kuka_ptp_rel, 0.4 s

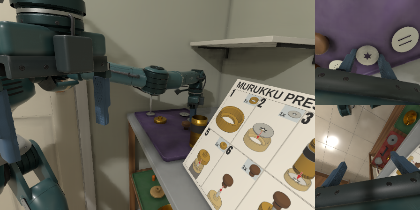R joints 113 12 -91 89 -67 94 -103, 416 15 230, 0 0 -100, 0 100 0, 110. L joints 79 29 91 57 100 89 106, 348 694 23, 0 0 -100, -21 98 0, 54. Torso joints 313. Camera 628 -105 330, -50 82 -28, 85 53 3

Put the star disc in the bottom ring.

R: PTP_REL {A1 -0.01, A2 0.06, A3 0.00, A4 0.06, A5 -0.01, A6 -0.02, A7 0.00}
L: PTP_REL {A1 0.74, A2 -0.55, A3 -0.54, A4 0.56, A5 -0.44, A6 0.48, A7 1.33}
L: GRIP(37.9)
